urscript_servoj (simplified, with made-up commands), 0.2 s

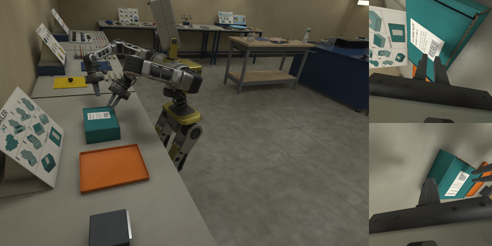R joints 103 69 -107 109 118 -66 2, 408 -226 124, 0 50 -87, -50 75 43, 0. L joints 109 -11 -110 107 -109 94 25, 386 -51 120, 66 23 -72, -75 14 -64, 15. Torso joints 408. Base. Camera 708 1100 708, -51 -70 -50, -83 54 9
right: servoj([1.8056, 1.2063, -1.8741, 1.9002, 2.0583, -1.1542, 0.0377])
right: rq_move(255)
left: servoj([1.9008, -0.1841, -1.9210, 1.8709, -1.9093, 1.6433, 0.4356])
left: rq_move(220)
set_torso([0.408])
set_base([0.000, 0.000, 0.0000])

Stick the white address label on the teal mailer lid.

right: rq_move(254)
left: servoj([1.8899, -0.1446, -1.9564, 1.8466, -1.9399, 1.6044, 0.3979])
left: rq_move(255)
